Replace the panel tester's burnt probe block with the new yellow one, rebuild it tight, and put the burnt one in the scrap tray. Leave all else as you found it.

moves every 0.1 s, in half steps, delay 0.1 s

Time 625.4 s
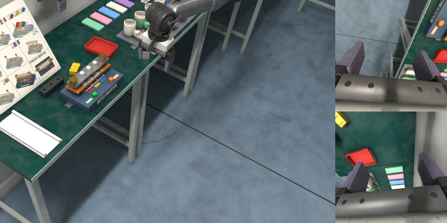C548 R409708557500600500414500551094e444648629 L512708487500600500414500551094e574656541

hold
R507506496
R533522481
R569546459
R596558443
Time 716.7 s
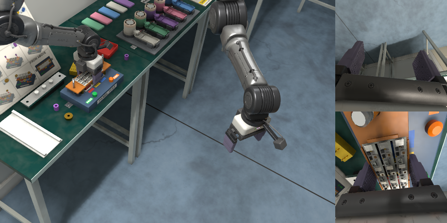C548 R452746499500600500586500450059e404653451 L579708408500600500413500451094e564656488

hold
hold
R500480500
R500460500
R498450498
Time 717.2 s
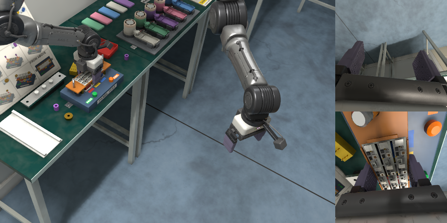C548 R452744499500600500586500450058e404653451 L579708408500600500413500451094e564656488

R500448500e484488485
R500446500e486488484
R497448495
R480452472
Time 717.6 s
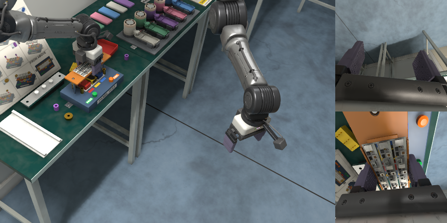C548 R452733499500600500586500450058e400650448 L579708408500600500413500451094e564656488

R459458443
R443472414
R433486398
R428498393
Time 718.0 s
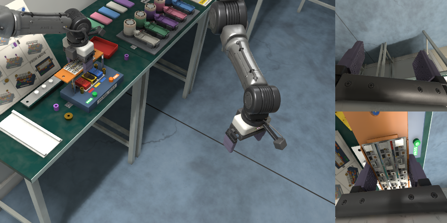C548 R444724488500600500586500450058e391640439 L579708408500600500413500451094e564656488

R428506393
R428516395
R430524394e479440459
R431536396
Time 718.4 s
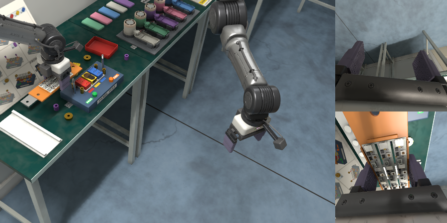C548 R429725465500600501586500450058e381624428 L579708408500600500413500451094e564656488

R434550402
R440568413
R452584427
R471584453
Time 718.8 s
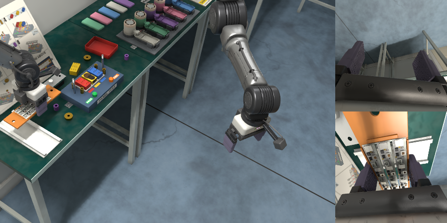C548 R414736444500600501586500450058e381618422 L579708408500600500413500451094e564656488

R485572479498498500500
R495542495
hold
hold
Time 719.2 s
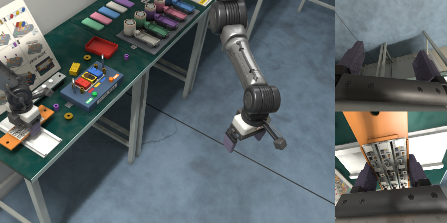C548 R410751437500600500587500450058e387627424 L579708408500600500413500451094e564656488

hold
R500520500500502500500
R500538500
R502532502
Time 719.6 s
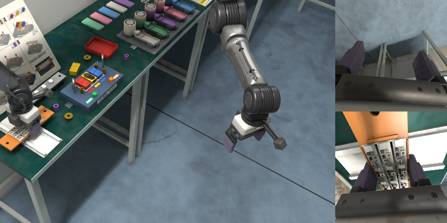C548 R410753437500600500586500450058e388629425 L579708408500600500413500451094e564656488

R500512500500500500516
R498502498
hold
hold
